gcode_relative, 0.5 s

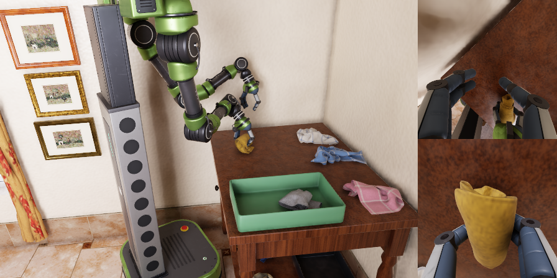R 481 -22 792, 6 -10 -99, -51 85 -12, 11, tips 0 -13 142, 12 15 145, -12 15 145. L 609 122 932, 3 11 -99, 37 -93 -9, 40, tips 0 29 145, 12 -28 147, -12 -28 147. Base. Camera -327 -1252 1542, 39 81 -43, 89 -46 -5

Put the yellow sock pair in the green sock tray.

T1 G91 G1 X-3.0 Y-7.6 Z47.3 A-1.5 B-1.0 C-0.1 S12.8
T1 M100 (thumb) 0.0 -4.2 2.5
T1 M100 (index) 0.0 3.0 1.9
T1 M100 (middle) 0.0 2.9 1.9
T2 G91 G1 X0.0 Y0.0 Z0.0 A0.0 B0.0 C0.0 S40.1
